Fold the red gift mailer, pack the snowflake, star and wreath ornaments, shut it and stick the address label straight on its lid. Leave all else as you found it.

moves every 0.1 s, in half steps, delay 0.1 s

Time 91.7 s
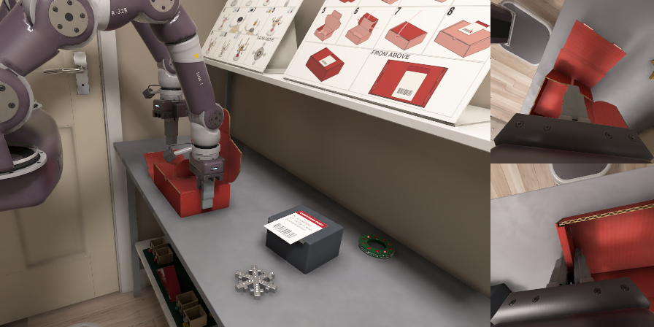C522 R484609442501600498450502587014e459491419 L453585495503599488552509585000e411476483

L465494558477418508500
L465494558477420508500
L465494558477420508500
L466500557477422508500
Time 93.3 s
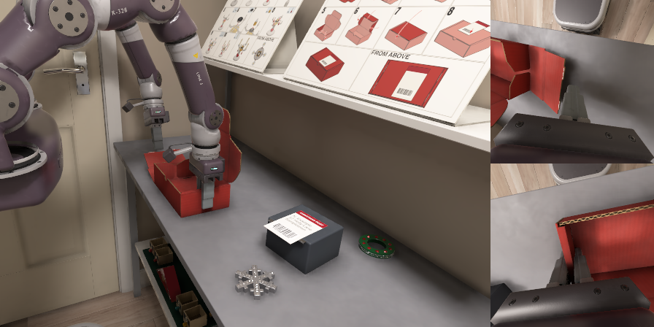C522 R484609442501600498450502587014e458491419 L438602520518593467454538580000e404491508

L509536484498498499510
L521522462494498494507
L526496453494498494500
L522468460
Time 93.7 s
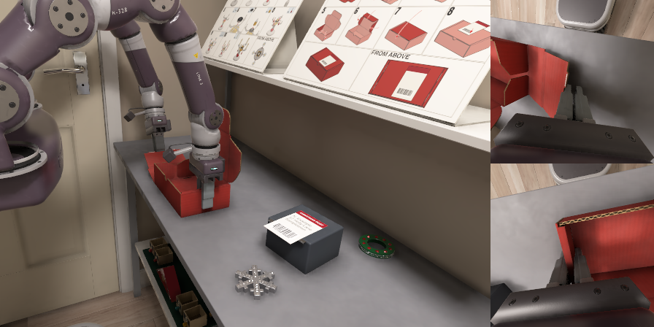C522 R484609442501600498450502587014e458491419 L441608516521591465454541579003e407496509

R498504499 L518456464498500499500
L517452466
L517456466495500497511
L518466464490500494500
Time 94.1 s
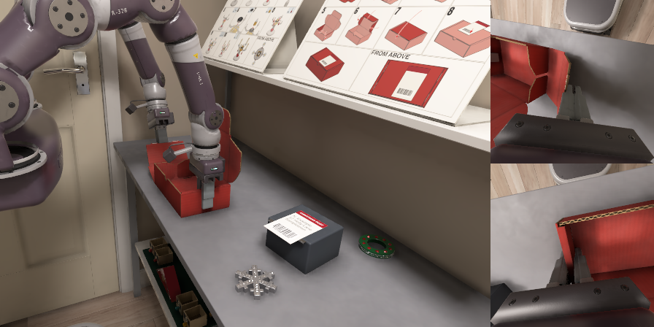C522 R484609442501600498450502587014e459491419 L445599509522591464454542578005e407489503

L519474462488500493512
L522480457489500496500
L525488455496500500510
L523490458503500502500
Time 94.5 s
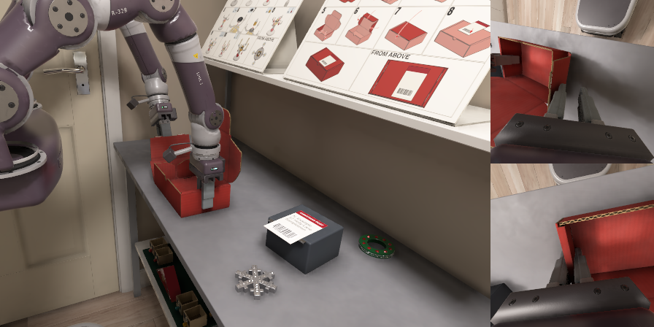C522 R484609442501600498450502587014e459491419 L450594501525587457456549575035e408486500

L520496461507502504509
L518502464507502504500
L519508465507500504500
L519512462505500503500
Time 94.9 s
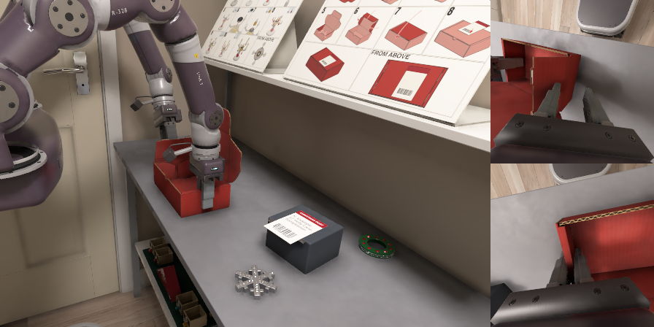C522 R484609442501600498450502587014e459491419 L455594492522590462454544578045e412484492

L519514462500500500490
L519518465491500495500
L513524473502502501500
L505530482530502519506
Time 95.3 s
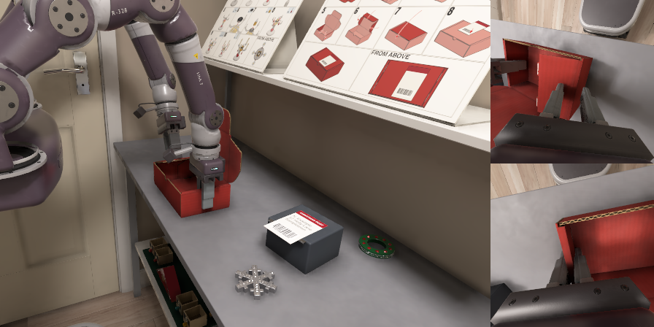C522 R484609442501600498450502587014e459491419 L459598486522590462454544578034e416486489

L502534488551502531511
L504536489558500532500
L505534496549500527496
L499532506538502519500
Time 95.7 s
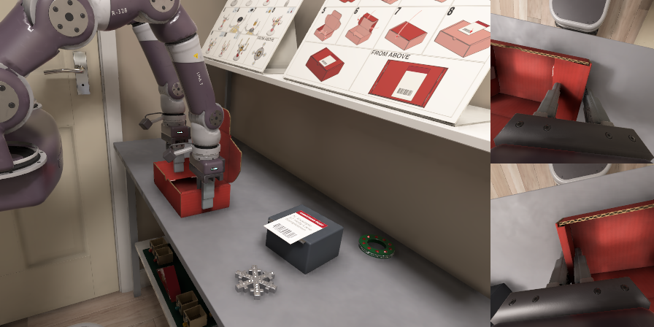C522 R484609442501600498450502587014e459491419 L459604483503600493449507586045e423486478

L495524513522500510484
L493516512506500501500
L496512507497500498490
L494510510493500496490
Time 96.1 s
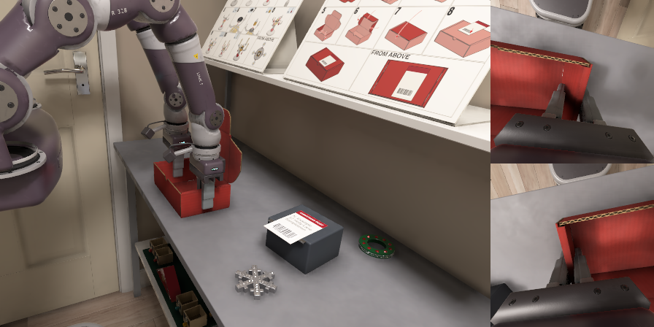C522 R484609441501600498450502587014e459492419 L459607486498600504449496586027e427489474

L493510512495500497490
L493510512495500497490
L493508512498500499490
L491510511502500501490
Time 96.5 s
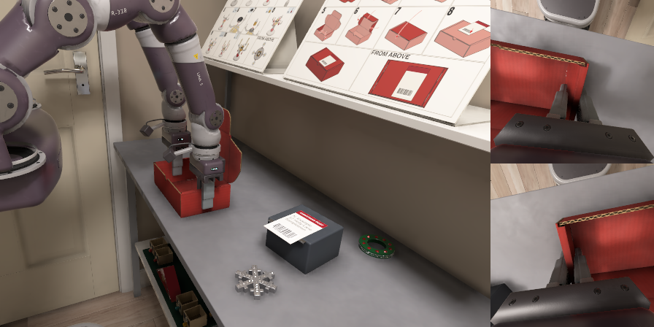C522 R484609442501600498450502587014e459492419 L459607486502600497450504586020e426489477

L492512510507500504490
L492516510511500509500
L492518510515500510491
L492520510516500509490
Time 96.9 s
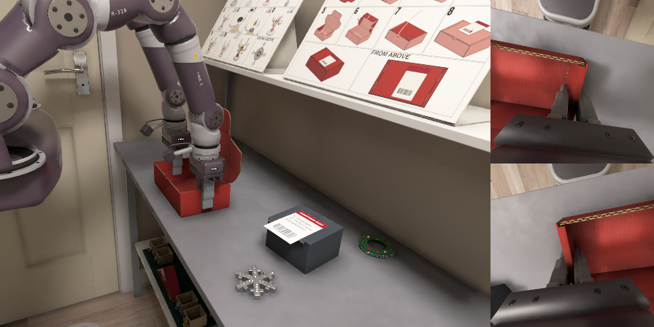C522 R484609442501600498451502587014e459492419 L459607486501600499450501586019e426489477

L492518510516500509500
L492518510513500510500
L493518505508500507510
L496514500497500501500
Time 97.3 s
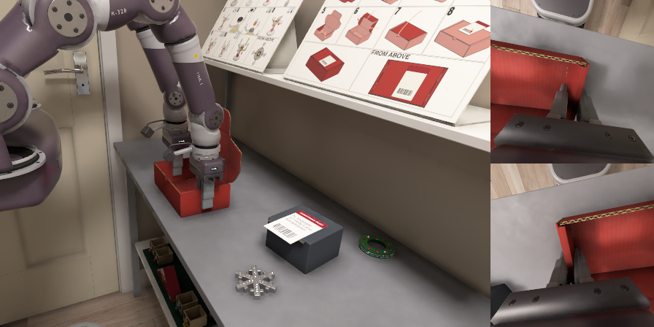C522 R484609442501600498451502587014e459492419 L458607487498600504449496586026e427489475

L498512499492500498500
hold
L499496502501500498500
hold
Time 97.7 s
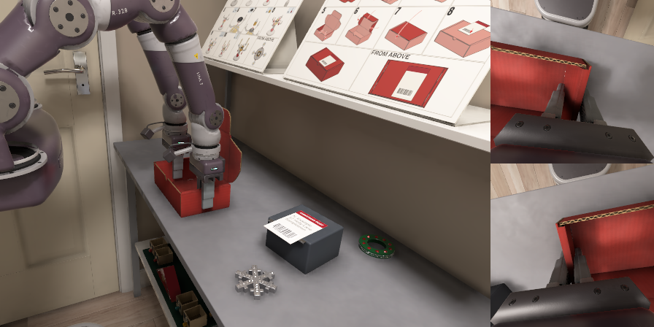C522 R484609442501600498450502587013e458491419 L458609486500600500450500586031e427490476

hold
hold
hold
L502496501497500498495
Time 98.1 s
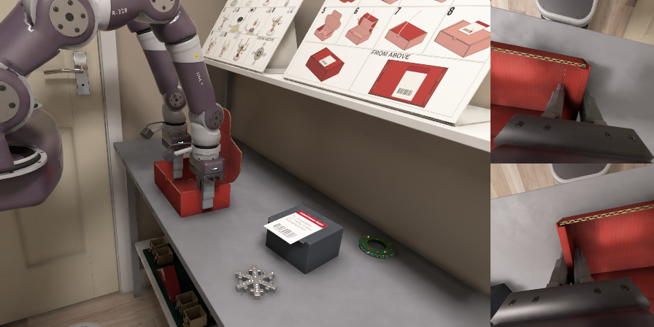C522 R484609442501600498450502587013e458491419 L458609487500600500450500586031e427490476

L503496504492500493500
L506496506499502486500
L506498506507502479500
L507500504511500476500
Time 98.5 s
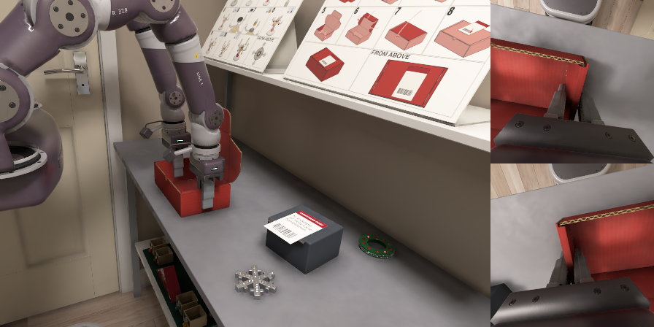C522 R484609442501600498451502587014e458491419 L460608487507600498451505587026e426489478

L507498504514500476500
Re503504504 L509498505515500476500e476504485
L506498506515500476500
L503500506514500476500
